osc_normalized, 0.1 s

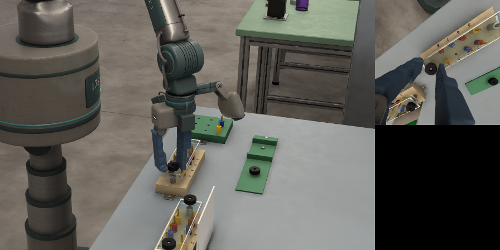R 459 -400 70, 1 -1 -100, 84 54 0, 33. Camera 601 -1638 752, -9 90 -43, 99 11 3

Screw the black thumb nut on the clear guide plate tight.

[-0.016, 0.011, -0.001, -0.006, 0.004, 0.333, 0.27]
